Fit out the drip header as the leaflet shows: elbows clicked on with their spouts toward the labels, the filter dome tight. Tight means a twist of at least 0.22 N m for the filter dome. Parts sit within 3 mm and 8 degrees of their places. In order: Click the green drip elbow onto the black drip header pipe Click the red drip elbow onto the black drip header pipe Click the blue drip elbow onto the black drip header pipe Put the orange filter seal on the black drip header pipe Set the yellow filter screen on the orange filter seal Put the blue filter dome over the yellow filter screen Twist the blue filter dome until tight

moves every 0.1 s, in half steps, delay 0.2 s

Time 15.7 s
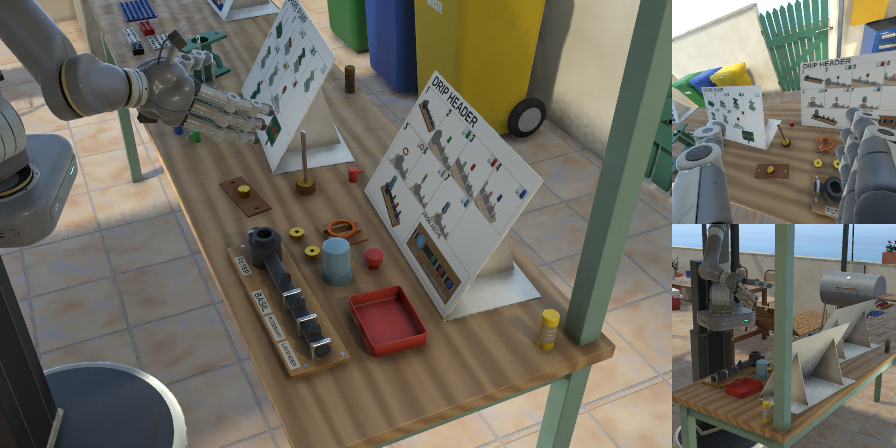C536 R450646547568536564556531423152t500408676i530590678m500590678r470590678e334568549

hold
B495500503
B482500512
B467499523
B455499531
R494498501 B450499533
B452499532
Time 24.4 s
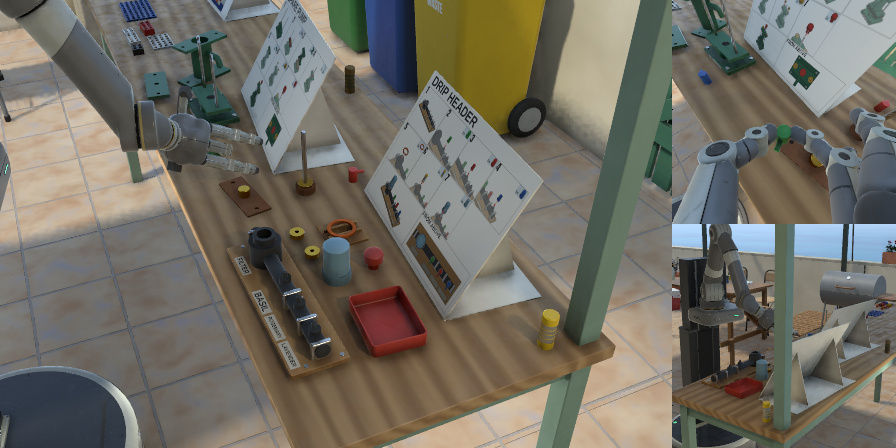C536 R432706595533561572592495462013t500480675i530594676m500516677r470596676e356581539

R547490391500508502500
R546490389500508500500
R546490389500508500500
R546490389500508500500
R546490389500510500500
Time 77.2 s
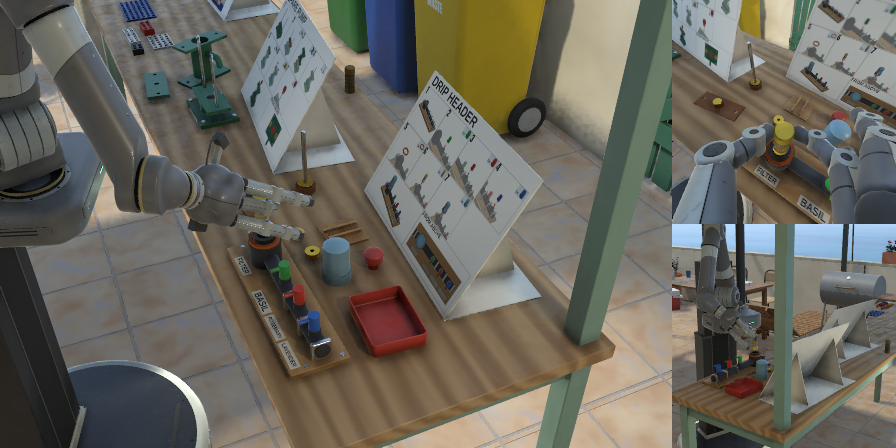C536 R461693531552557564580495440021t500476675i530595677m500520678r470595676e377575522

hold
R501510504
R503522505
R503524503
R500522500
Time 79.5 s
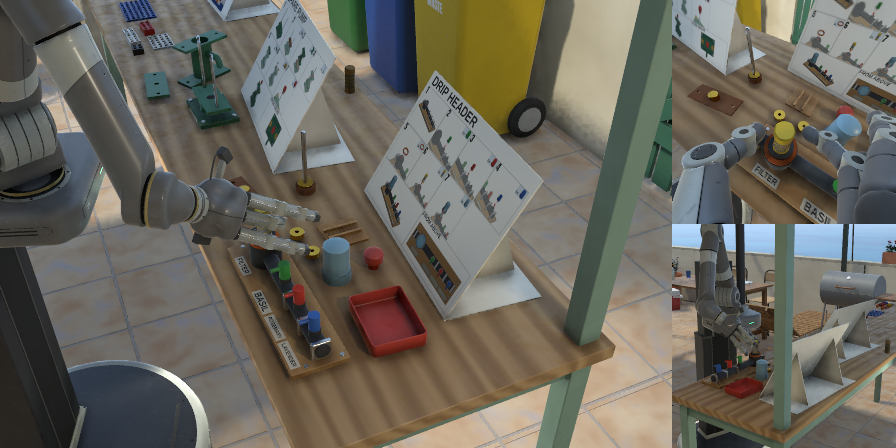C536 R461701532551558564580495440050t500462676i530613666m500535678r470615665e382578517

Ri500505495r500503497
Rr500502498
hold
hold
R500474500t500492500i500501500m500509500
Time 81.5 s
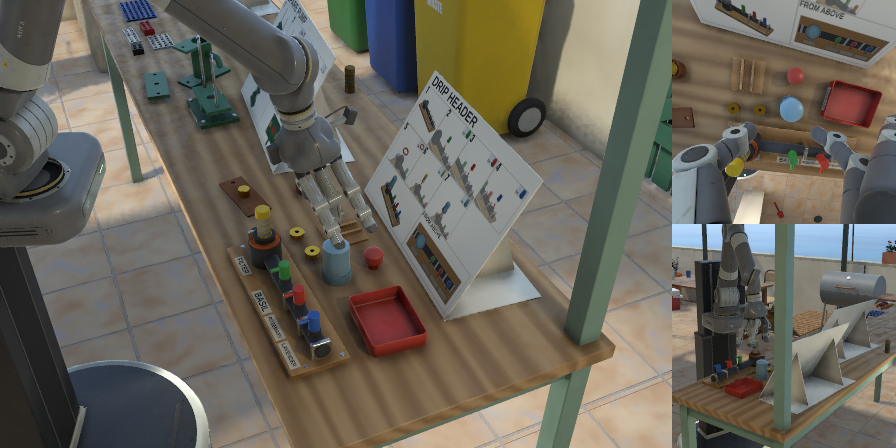C536 R491690524514599504546497411073t500451676i530625657m500547678r470624657e392577540

R510556498494504508500
R502542500
R498520500
hold
hold
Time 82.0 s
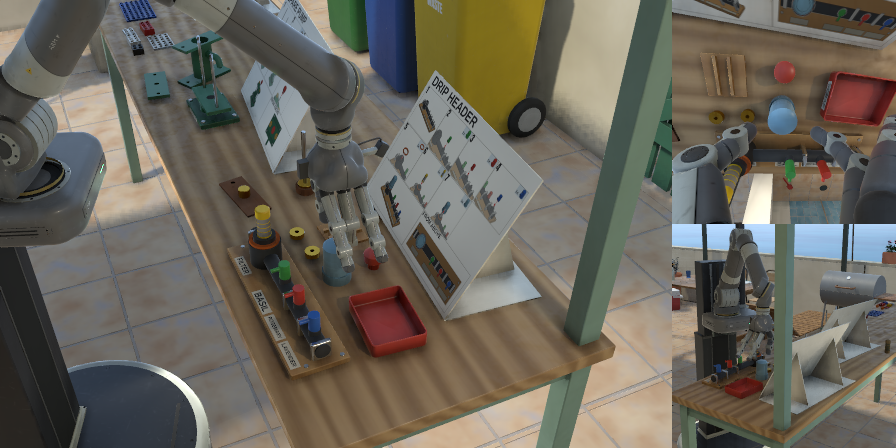C536 R496702522501600497539496408073t500451676i530625657m500547678r470624657e409587543

hold
hold
R500514500
R500530498
R501538498
R502536500
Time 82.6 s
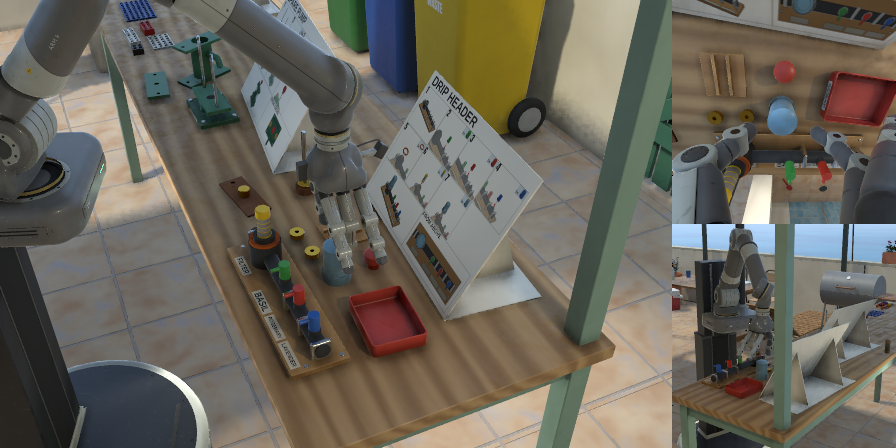C536 R495704522501600497539496408073t500451676i530625657m500547678r470624657e410587542

R500532500
R498528500
R498518500
R500506500
hold
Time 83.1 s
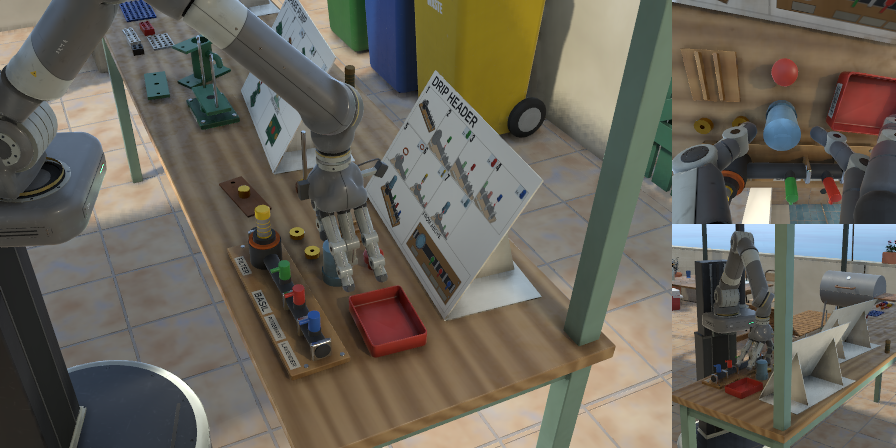C536 R496713522501600497539496408073t500451676i530625657m500547678r470624657e414590542

Rt500504500m500496500
Rt500512500m500488500
Rt500512500m500488500
Rt500512500m500488500
Rt500511500m500494500
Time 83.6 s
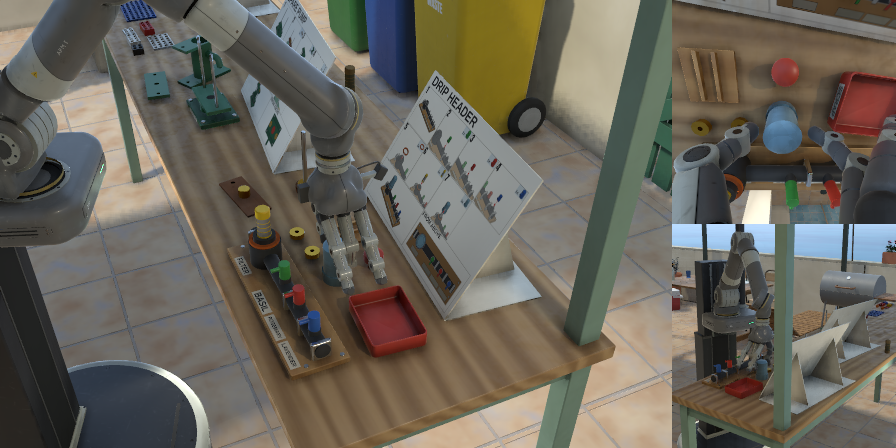C536 R496714522501600497539496408061t500456676i530625657m500541678r470624657e414590542

Rt500506499i500499501m500491498r500498501
Rt500513497i500496504m500480494r500493506
Rt500519494i500492507m500467488r500493506
Rt500521493i500491507m500467488r500492506
Rt500523493i500492507m500467488r500492506
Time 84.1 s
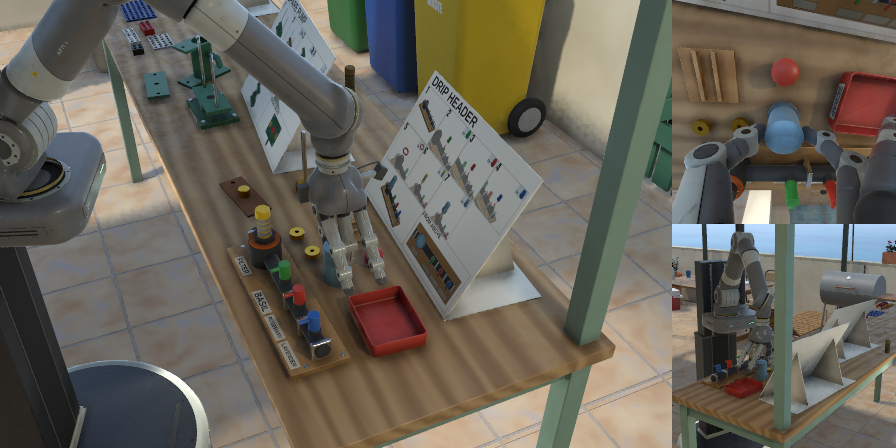C536 R496714522501600497539496408042t500466676i530623659m500531677r470621660e414590542

Rt500522493i500492506m500468488r500492506
Ri500492505r500492505
Rt500521494i500492505m500469489r500492505
R500494500t500520494i500493504r500492505
R500472500i500492504r500492505
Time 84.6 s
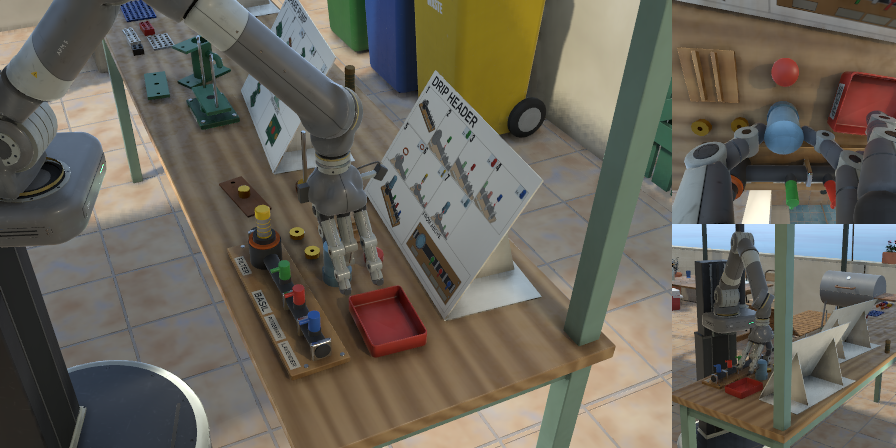C536 R496714522501600497539496408041t500466675i530609669m500530677r470609669e414590542

R500446500i500493504m500470490r500492504
R496414501502494500500i500493504r500494503
R492394502502484500500i500494503r500495502
R484410504500464500500i500496502r500496502
R477440508499444502500m500471490
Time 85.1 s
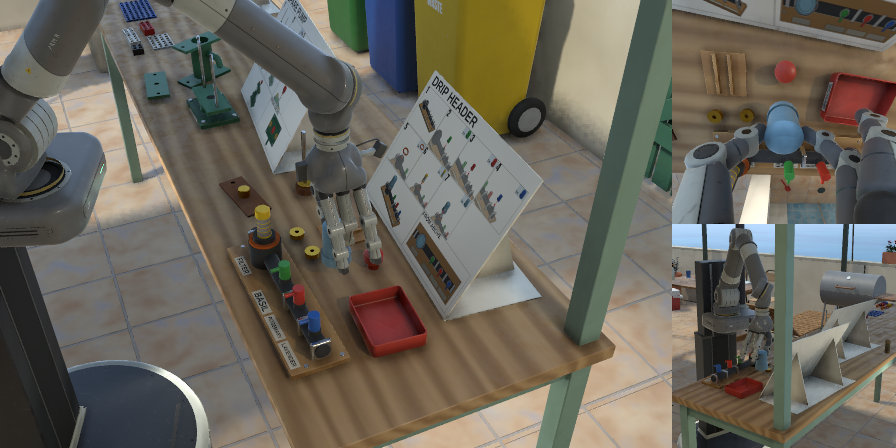C536 R495699522502600497542497409041t500466675i530599675m500531678r470598675e409586542

R473468507499434502500t500519494i500498501
R473480507500432502500
R473484507500432502500
R473484509500432500500
R473484509500432500500
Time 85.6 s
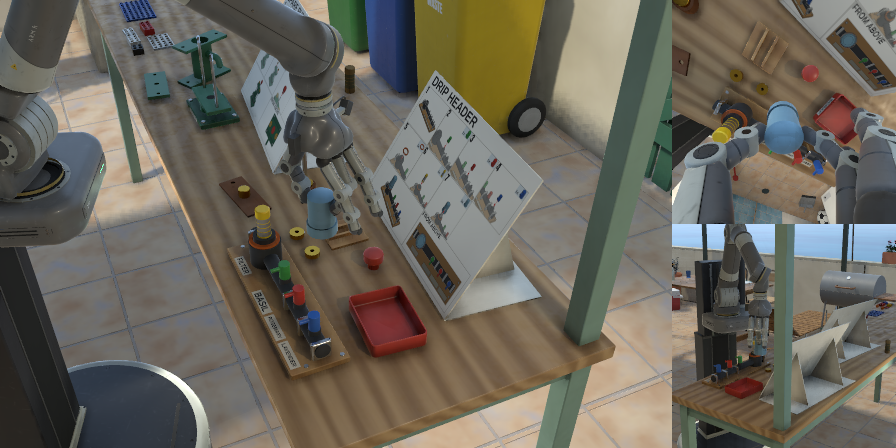C536 R489687524503600498580496441041t500466675i530596676m500531678r470595676e398579541

R473482507500432502500
R473484507500432502500
R473484507500432500500
R471484509500434500500
R471484509500434502500
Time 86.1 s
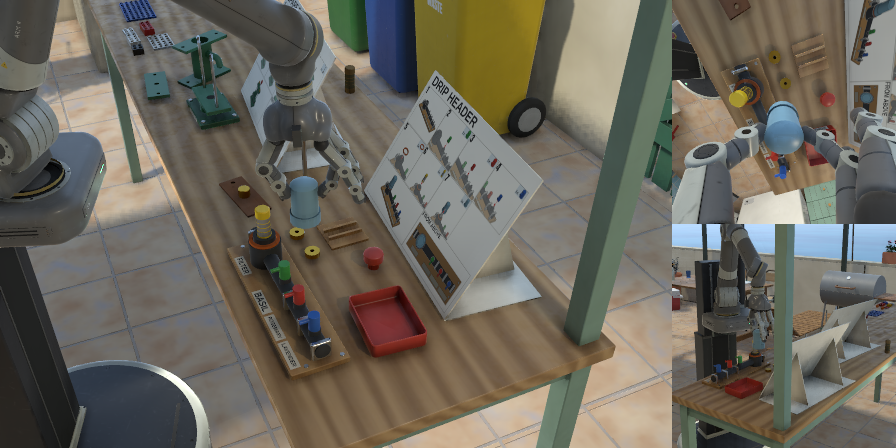C536 R481682526504600500599496510041t500466675i530595677m500531678r470595677e389575540

R473484509500432502500
R475484508500432500500
R473484507500432500500
R473484507500432502500
R473486507500432502500
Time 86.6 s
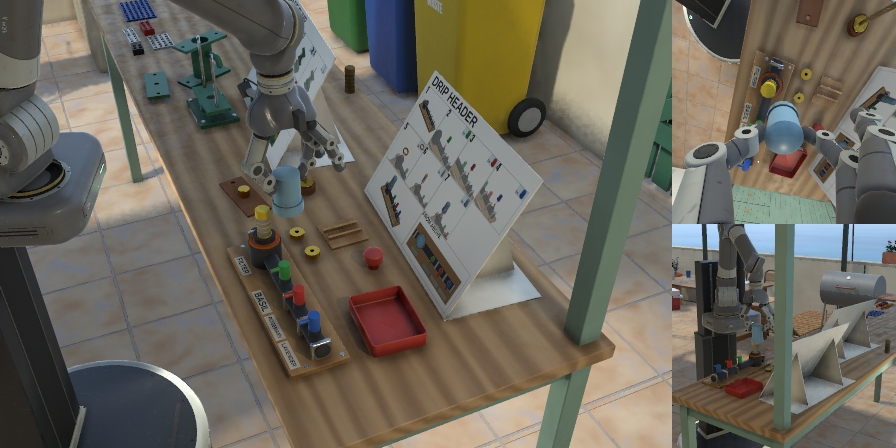C536 R474678529503600503573496568041t500466675i530595677m500531678r470594677e381573540

R473484509500432500500
R473484509500434500500
R473484509500434500500
R473486509500432502500
R475490508500438502500
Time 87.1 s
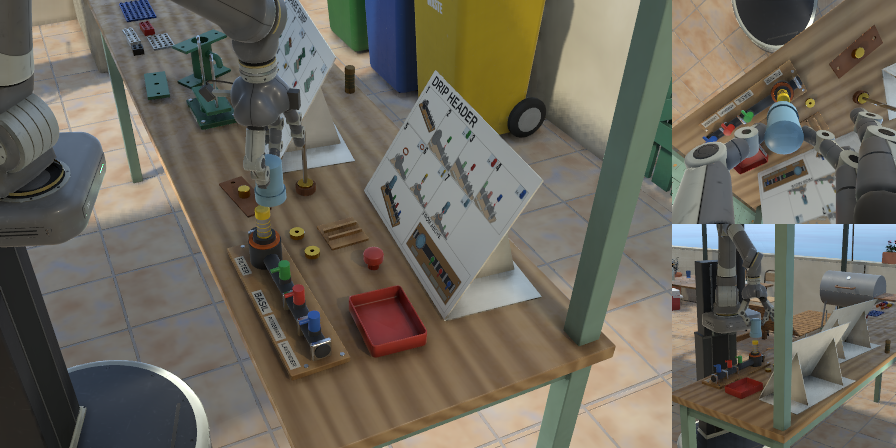C536 R466674531501600504516496599041t500466675i530595677m500531678r470594677e374571542

R484516504500460500500
R494536501500484500500
R500528500
R500510500
R498500500500500500500
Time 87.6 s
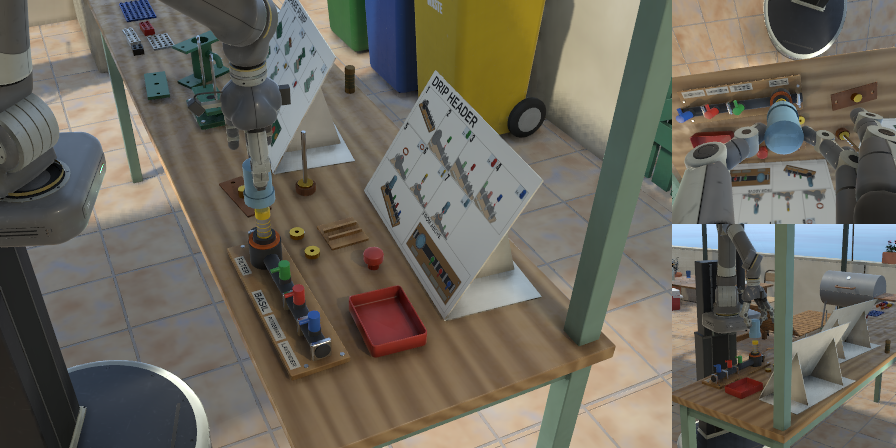C536 R462677532499600504477496597041t500466675i530595677m500531678r470594677e371570543

hold
hold
R502516500
R502534501498500500500
R502546500
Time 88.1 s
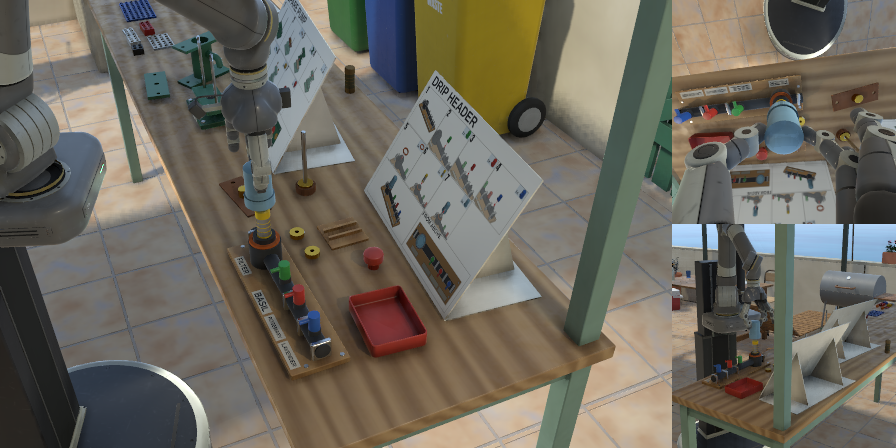C536 R462678532499600504477496597041t500466675i530595677m500531678r470594677e372570542

R500550500
R498550500
R500546500
R500534500
R500520500
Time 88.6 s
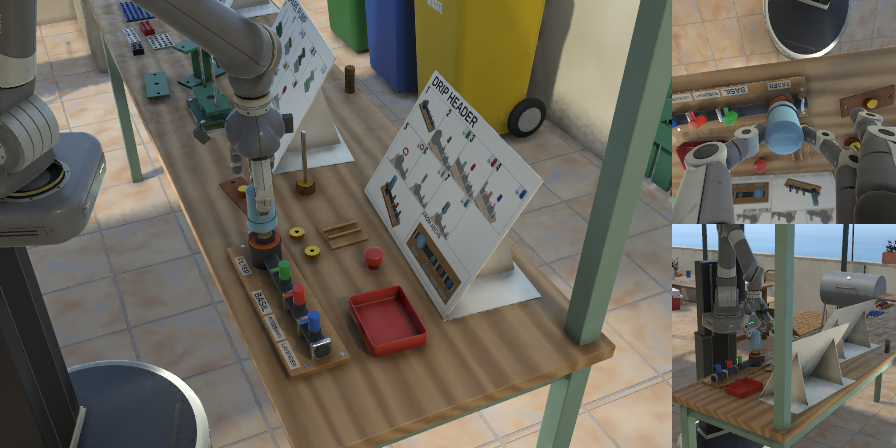C536 R462691533499600503477496597041t500466675i530595677m500531678r470594677e378572540

R498514500
R500514500
R500508500
hold
hold
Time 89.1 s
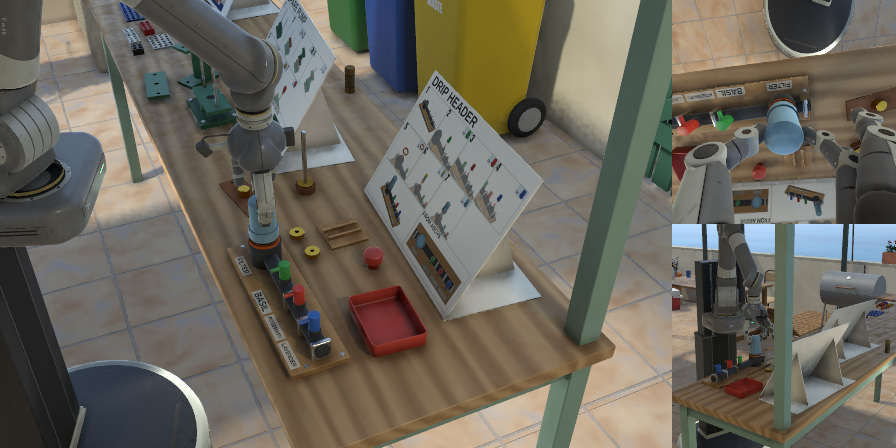C536 R462696532499600503477497597041t500467675i530595677m500531678r470594677e381573539

R498502500500522500500
R500500498500546500500
R500500498500570500500
R498500499500588500500
R497500497500594500500
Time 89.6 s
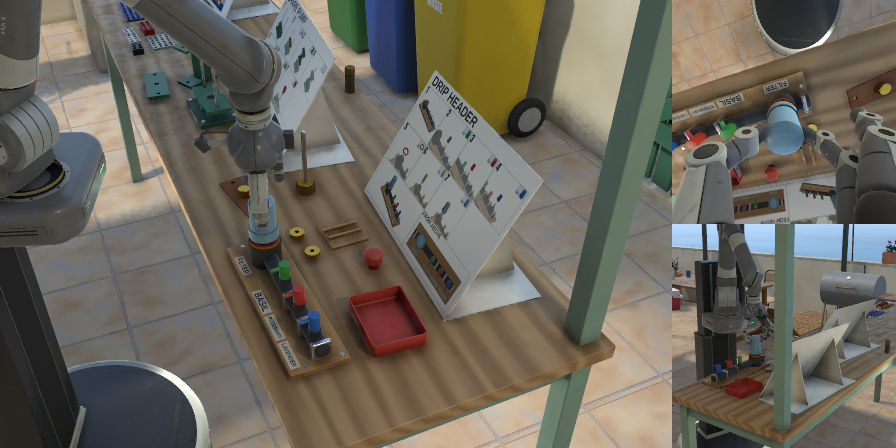C536 R462696532500600504501496600041t500467675i530595677m500531678r470594677e380572539

R497500497500596500500
R497500497500596500500
R497500497500594500500
R495500497500592500500
R495500497500590500500
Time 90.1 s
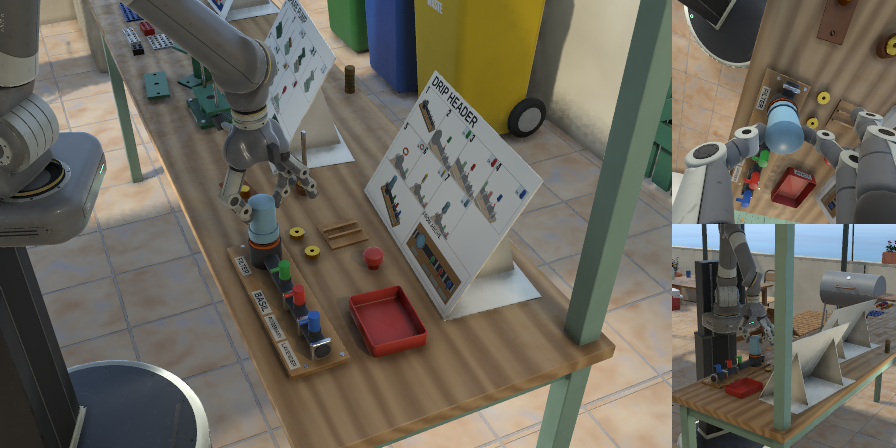C536 R462696532503600503574496567041t500467675i530595677m500531678r470594677e379572542

R495500497500592500500
R495502497500592502500
R495502497500592502500
R493500498500592502500
R493500498498592500500
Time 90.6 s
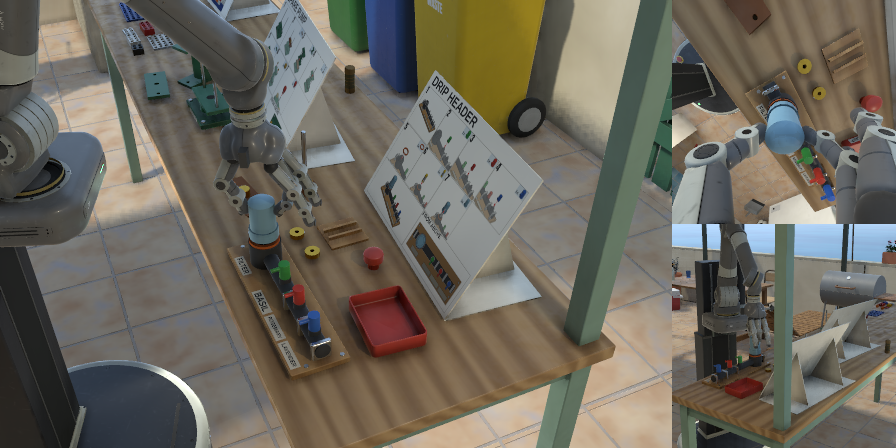C536 R462696532504600500597496477041t500467675i530595677m500531678r470594677e378571544

R494502500498592500500
R494500500500592502500
R494500500502592501500
R494502500500594502500
R494502501500596502500
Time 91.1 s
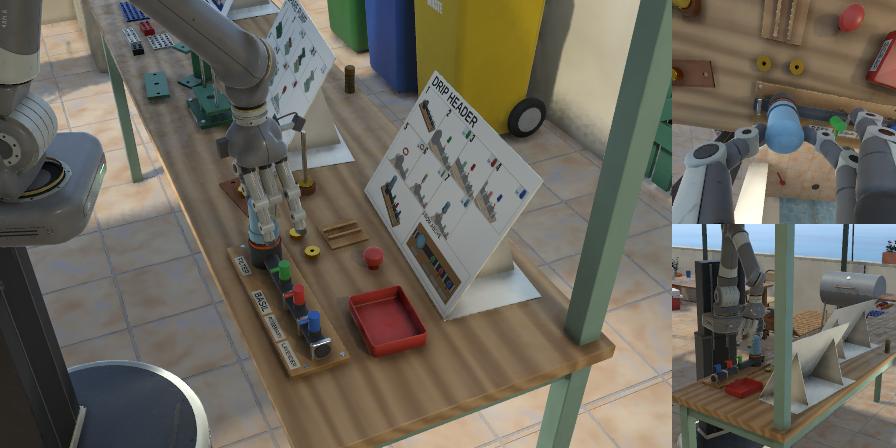C536 R462696532502600497543496410041t500467675i530595677m500531678r470594677e379572546

R494500501500598500500
R494500501500598500500
R494502501500600502500
R494502501500602502500
R497502503500600500500
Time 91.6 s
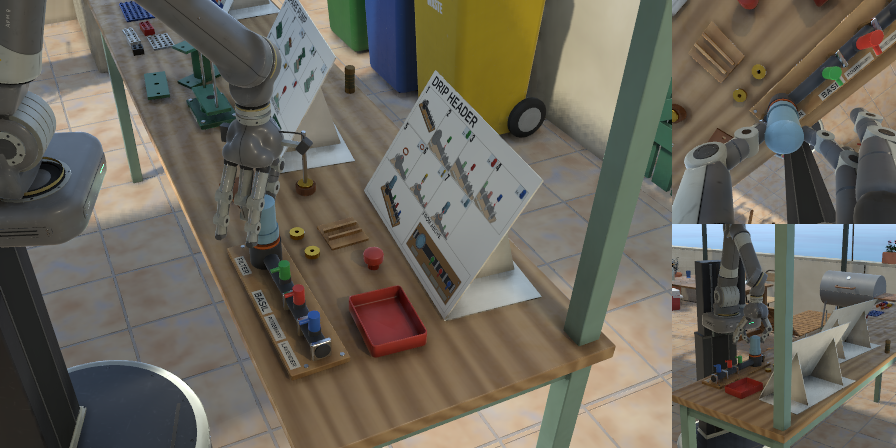C536 R462696533499600497453497412041t500466675i530595677m500531678r470594677e381572547

R497500503500600500500
R497500503502602500500
R499502502502602500500
R499502502500600502500e506502499
R499500502500578502500
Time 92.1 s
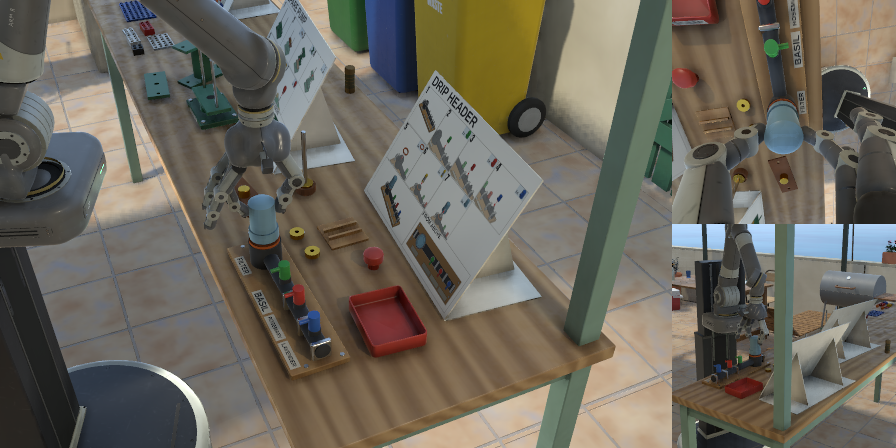C536 R462696533497600500401497489041t500466675i530595677m500530678r470594677e383573549

R498500500500544500500
R497502503500522500500e502500516
R499502502500516500500e505502530
R499502502500516500500e507504537
R499500502500514500500e507506535
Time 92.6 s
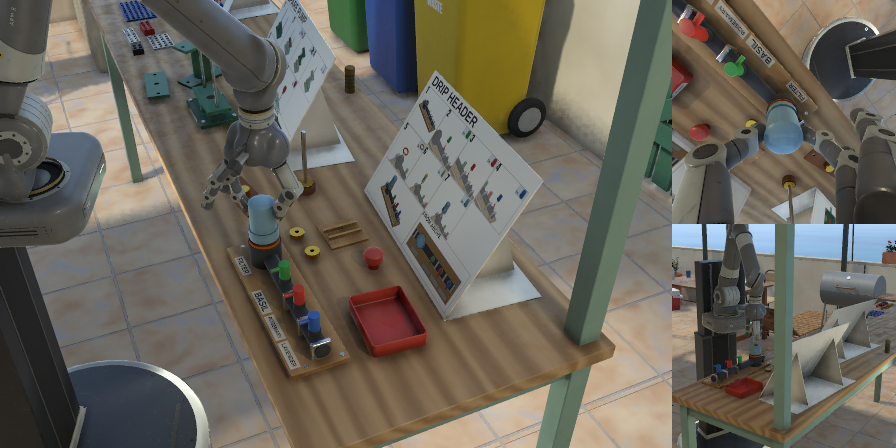C536 R462697533497600501409497541041t500466675i530595677m500530678r470594677e384573551

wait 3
Rt500512497m500483495
Rt500502500m500497500
Rt500499500m500501500
Rt500498500m500502500
R498502500t500497500m500503500
Rt500494500i500505497m500508500r500506497
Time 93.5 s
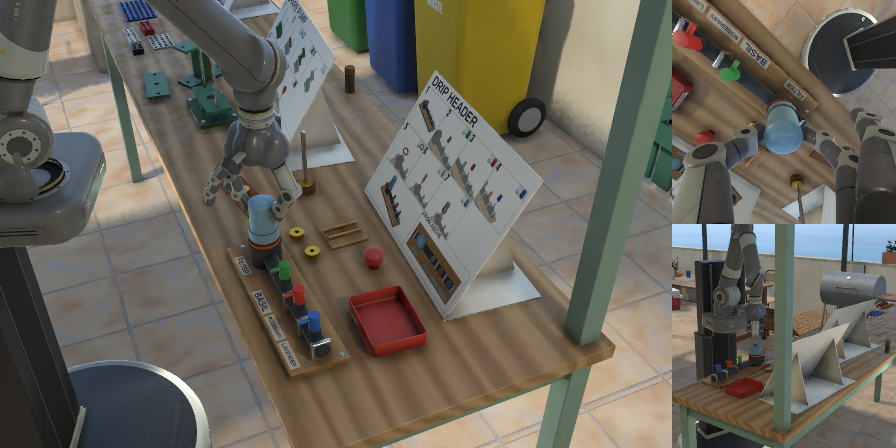C536 R462696533497600501412497548045t500464676i530595677m500532678r470594677e385574557

Rt500488500i500516491m500512500r500517491
R500500500t500488500i500521487r500523486
Rt500494500i500516490r500521486
Ri500515489r500514490
R500500500500492500500t500501500i500510492r500509493
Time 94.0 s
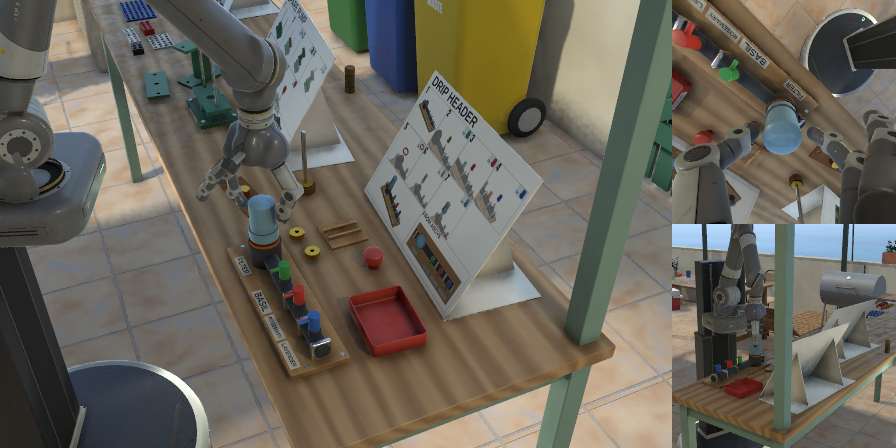C536 R462697533497600501412497548067t500453676i530611667m500543678r470612667e385574557

R500500498500472500500i500508494
R500498498500446500500r500502498
R500498498500420500500i500502498r500501499
R500500498500404500500
R500500500500398500500r500503497
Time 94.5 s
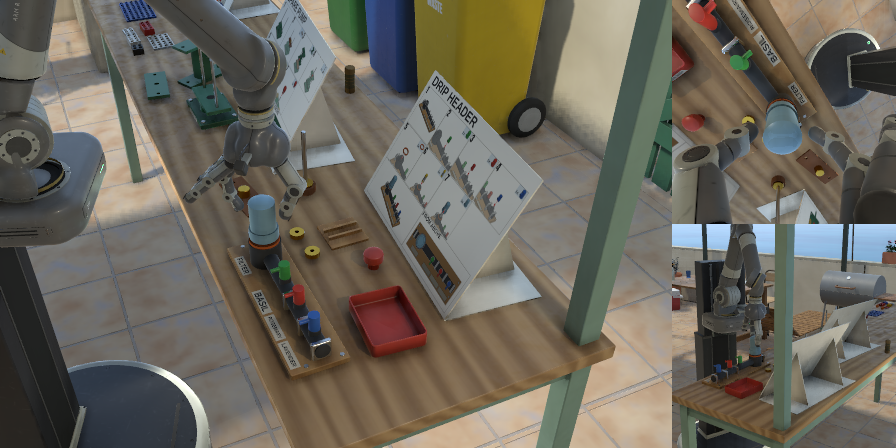C536 R462697533497600501402497519068t500453676i530624657m500544678r470623658e384574556

R500500500500398500500r500503497
R500500500500398500500
R500500500500398500500
R500500500500398500500
R500498500500398500500
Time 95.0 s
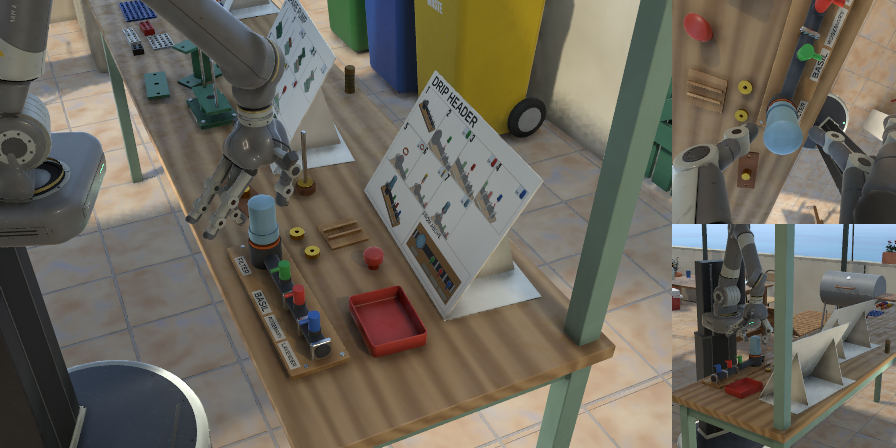C536 R462697533498600497430496429068t500453676i530624657m500544678r470622659e383573553

R501498498500400500500
R500500500500402502500
R500502500500402502500
R500500500500404500500
R500498500500406500500
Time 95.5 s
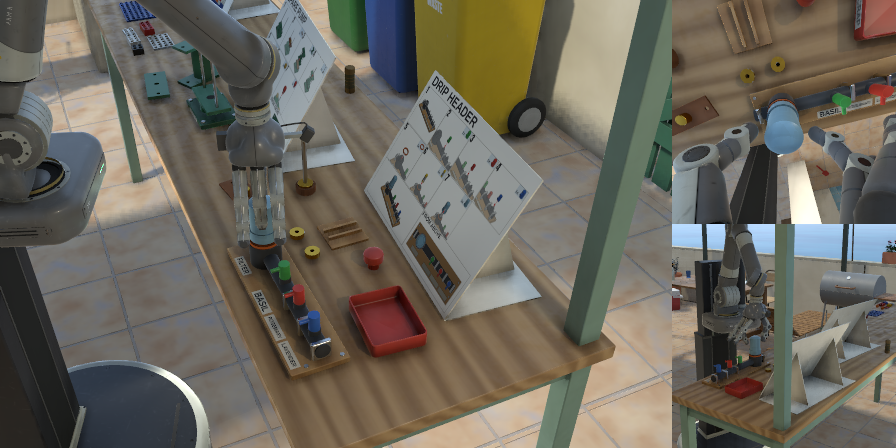C536 R462697533500600496519496402068t500453676i530624657m500544678r470622659e381572550

R500498500500406500500
R502500500502406500500
R500500500502408500500
R500500500500408500500
R500500500500408500500
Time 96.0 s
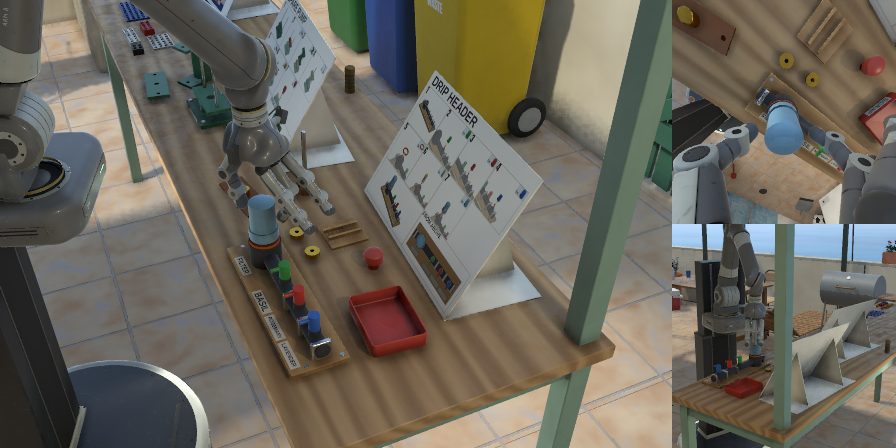C536 R462697533503600499590496456068t500453676i530624657m500544678r470622659e379572548

R500500500500408500500
R500500500500408500500
R500500500500406500500
R500500500500406500500
R500500500500412500500
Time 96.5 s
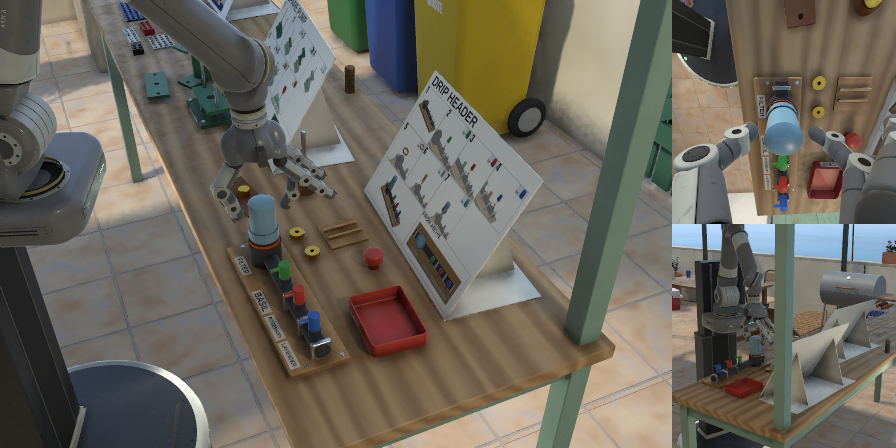C536 R462696533503600502590496543068t500453676i530624657m500544678r470622659e379572546

R500500500500430500500
R500500500500452500500t500505500m500495500r500502498
R500500500500476500500t500512500m500488500
Rt500512500m500488500
R498500500500500500500t500512500m500488500r500503497
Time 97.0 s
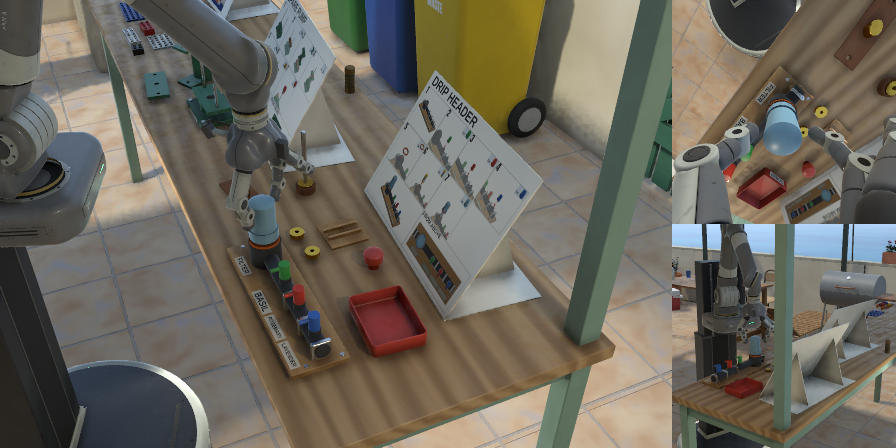C536 R462697533502600503545496589065t500454676i530624657m500542678r470622660e380572544

Rt500503499m500496499r500503497
R500500500t500509498i500496504m500486496r500501499
Rt500517495i500493506m500475491r500497502
Rt500522493i500493506m500468488r500494505
R500498500500506500500i500492506m500470489r500493505
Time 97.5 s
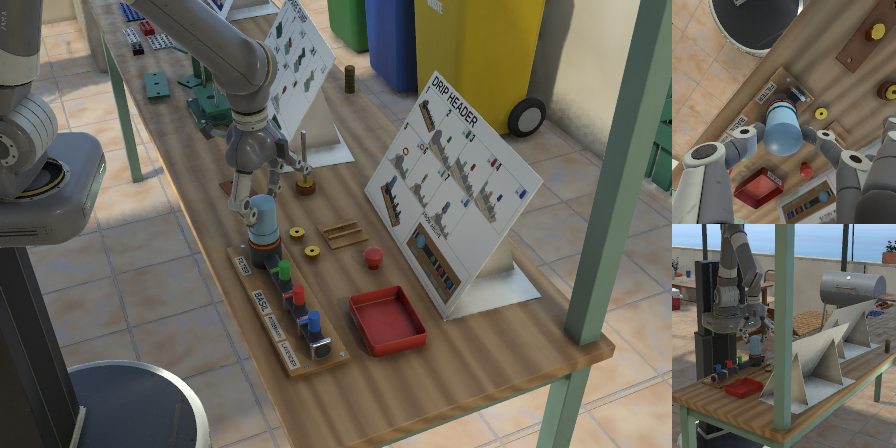C536 R462697533502600503544496590043t500464676i530623658m500530677r470620661e380572544

R500498500500524500500t500523493i500492506m500468488r500495504
R500500500500546500500i500492506r500496503
R500500500500570500500i500492505r500494504
R500498500500586500500i500492505r500497502
R500498500500592500500i500492505
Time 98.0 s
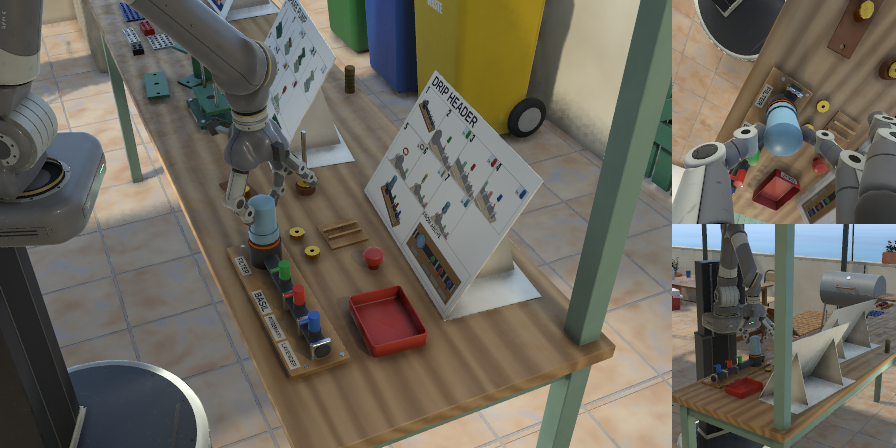C536 R462697533503600503566496575041t500465675i530611668m500530677r470611668e380572545

R500500500500594500500i500492505r500498501
R500500500500594500500i500492504
R500498498500594500500
R500500498500594502500m500468488r500497502
R498500499500594502500i500496501r500497502
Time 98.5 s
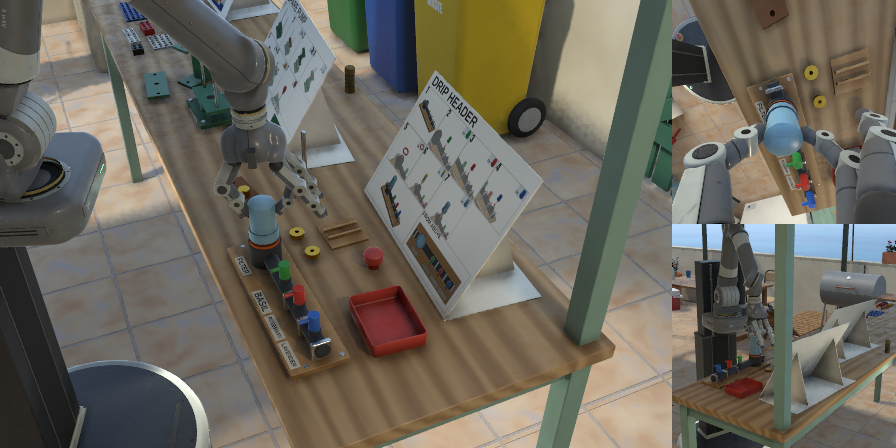C536 R462697533504600500600496496041t500466675i530599675m500530677r470606671e379572546

R498498499500594500500
R498500499500592500500r500499500
R498500500500592500500
R498498500500596500500
R496498501500598500500t500521494r500497501
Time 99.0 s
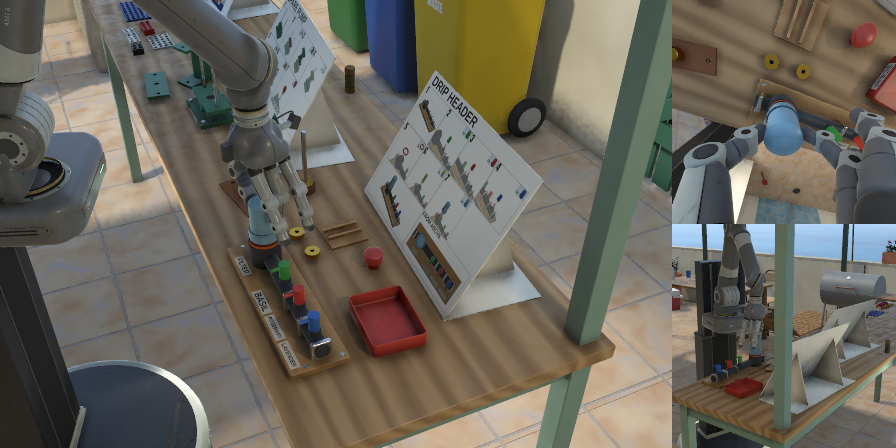C536 R462697532502600497559497419041t500466675i530594676m500530677r470602673e380572548

R496500501500598500500
R496500501500598502500m500469489r500495502
R496500501500600502500r500495502
R496500501500602500500
R497500503500602500500
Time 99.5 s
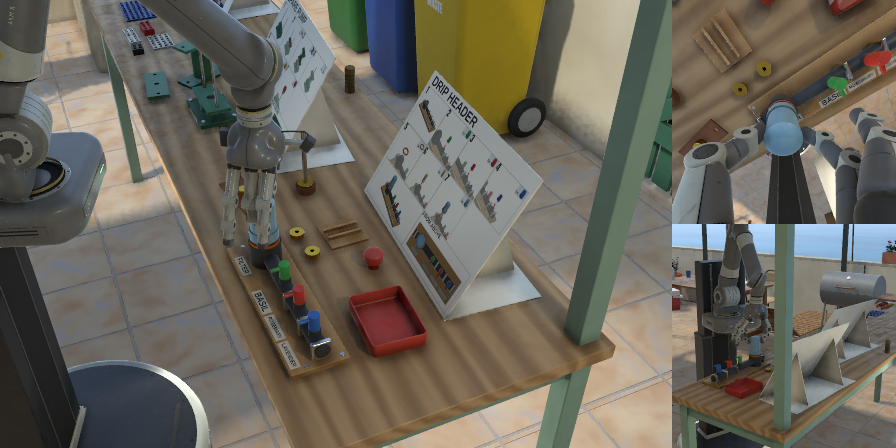C536 R462697532499600496469496405041t500466675i530594676m500530677r470598675e382573551

R497500503500602500500
R497500503500604500500
R497500503500604500500
R497500503500602500500
R499500502502600500500
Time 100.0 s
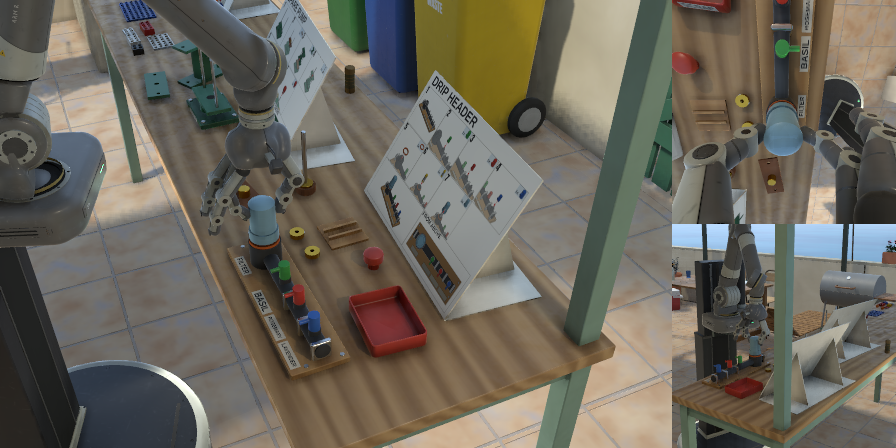C536 R462697532497600499403496474041t500465675i530594676m500530677r470596676e384573554

R499500502502580500500
R499500504500556500500
R499500504500530500500
R499500502500510500500
hold
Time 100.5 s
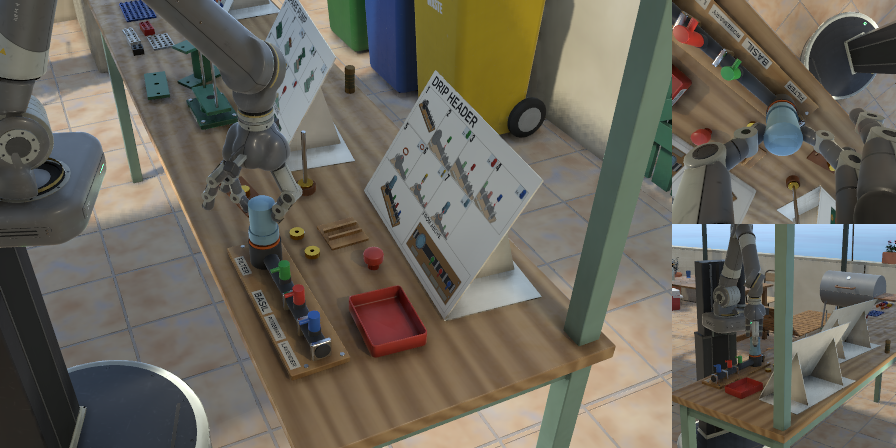C536 R462697532497600502411497546041t500465675i530594676m500530677r470596676e385574556

hold
Rt500512497m500483495
Rt500501500m500498500
Rt500499500m500501500
Rt500498500m500502500
Rt500497500m500503500
R500500502t500493500i500507497m500509500r500507497
Rt500488500i500516492m500512500r500516491
Ri500522488r500517490
